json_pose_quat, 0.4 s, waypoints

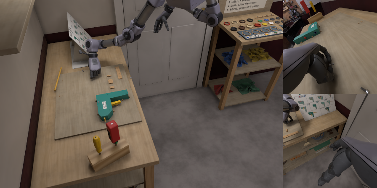R 222 -64 1049, -37 44 -82, 92 6 -39, 96, tips 15 -12 123, 26 105 124, 5 106 125, -16 106 122, -40 102 103. L 433 487 869, 15 13 -98, 84 -55 6, 6, tips 15 -31 109, 22 -61 110, 5 -44 74, -11 -40 66, -27 -38 59. Base. Camera -633 1236 1846, 47 -56 -68, -79 -61 -4
{"right": {"position": [0.222, -0.064, 1.049], "rotation": [0.299, -0.686, -0.663, -0.019], "gripper": 0.096, "thumb": [0.015, -0.012, 0.123], "index": [0.026, 0.105, 0.124], "middle": [0.005, 0.106, 0.125], "ring": [-0.016, 0.106, 0.122], "little": [-0.040, 0.102, 0.103]}, "left": {"position": [0.433, 0.487, 0.869], "rotation": [0.023, -0.874, -0.475, -0.100], "gripper": 0.006, "thumb": [0.015, -0.031, 0.109], "index": [0.022, -0.061, 0.110], "middle": [0.005, -0.044, 0.074], "ring": [-0.011, -0.040, 0.066], "little": [-0.027, -0.038, 0.059]}, "base": [0.000, 0.000, 0.000]}

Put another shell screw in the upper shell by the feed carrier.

{"left": {"position": [0.433, 0.486, 0.868], "gripper": 0.000, "thumb": [0.015, -0.036, 0.109], "index": [0.021, -0.053, 0.109]}}
